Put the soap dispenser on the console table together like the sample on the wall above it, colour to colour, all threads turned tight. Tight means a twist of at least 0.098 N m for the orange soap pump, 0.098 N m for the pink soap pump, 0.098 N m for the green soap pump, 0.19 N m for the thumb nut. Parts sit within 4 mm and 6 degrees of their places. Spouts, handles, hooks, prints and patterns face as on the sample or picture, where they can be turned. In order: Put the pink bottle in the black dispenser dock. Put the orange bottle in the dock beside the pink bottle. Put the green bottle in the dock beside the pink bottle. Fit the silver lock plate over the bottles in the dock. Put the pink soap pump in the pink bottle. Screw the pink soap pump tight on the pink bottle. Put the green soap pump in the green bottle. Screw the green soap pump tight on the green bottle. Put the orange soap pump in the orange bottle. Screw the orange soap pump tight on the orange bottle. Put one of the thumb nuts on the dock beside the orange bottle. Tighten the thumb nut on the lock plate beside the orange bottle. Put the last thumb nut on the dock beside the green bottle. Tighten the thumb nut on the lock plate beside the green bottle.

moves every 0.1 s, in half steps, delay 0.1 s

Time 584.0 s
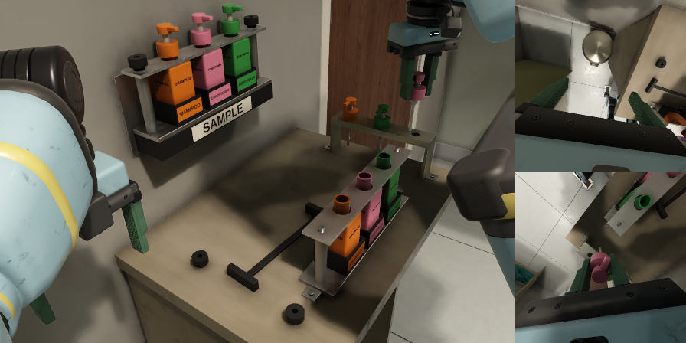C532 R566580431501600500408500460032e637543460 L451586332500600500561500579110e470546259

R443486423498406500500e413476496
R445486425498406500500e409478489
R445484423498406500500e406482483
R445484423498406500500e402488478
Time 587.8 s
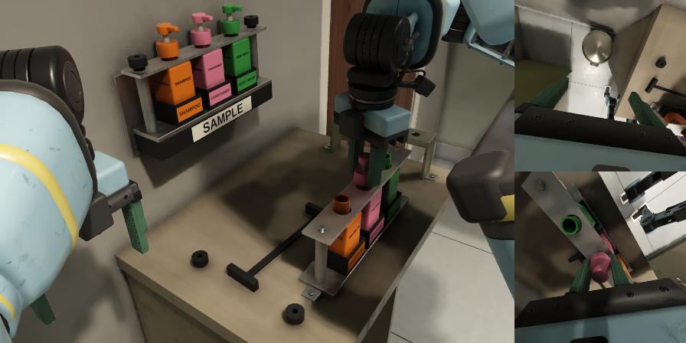C532 R538598393501600499549499413032e586547452 L451586332500600500561500579110e470547259

R500502500500484500500
hold
hold
R499502502500540500500
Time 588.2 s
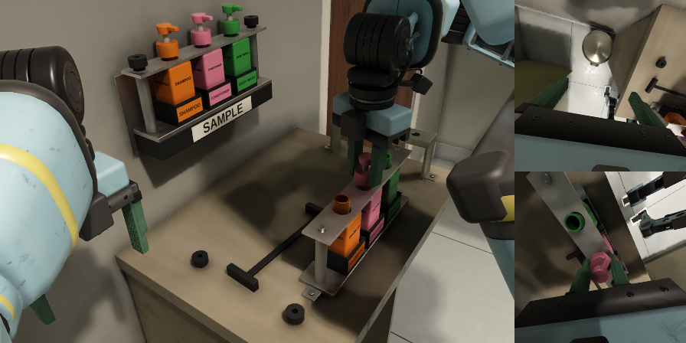C532 R538597393501600499557498418032e586548452 L451586332500600500561500579110e470547259

R499502502500584500500e504486499
R500502502500600498500
R500502500500602498500e504484499
R502502500500604498500
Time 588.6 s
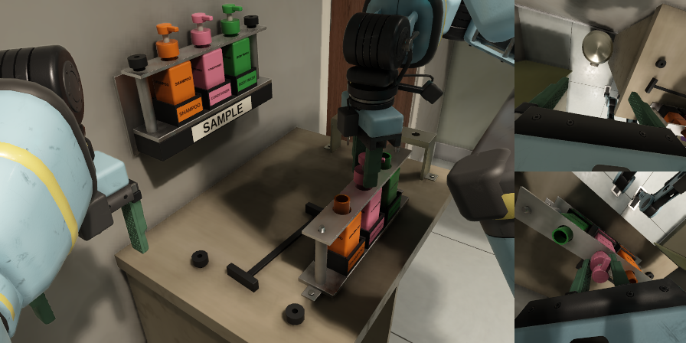C532 R537598393501600498511498401032e587546452 L451586332500600500561500579110e470546259

R502502500500604498500e506480499
R502500501500602498500
R502500500500602498500
R500500500500602500500e505480497
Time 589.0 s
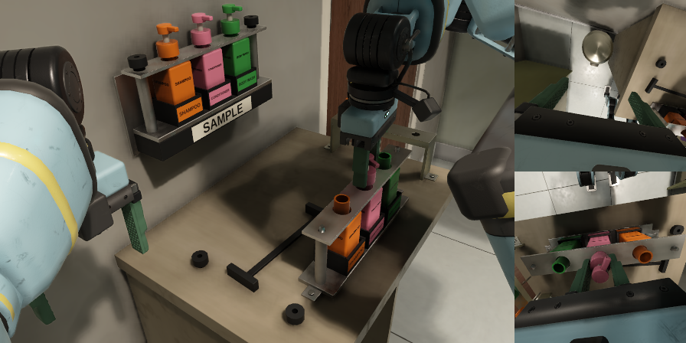C532 R538598393501600498438499422032e588542451 L451586332500600500561500579110e470546259

R500500500500604500500
R500500500500604498500
R500500500500602498500e503478493
R500500500500602498500
